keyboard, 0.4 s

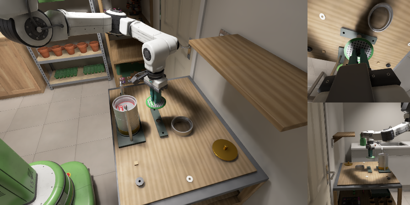R 0 483 554, 0 100 0, 65 0 -76, 12. Base. Camera 658, -1 67 74, 100 2 0

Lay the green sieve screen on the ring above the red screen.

> a70 r47 s18 e4 x12
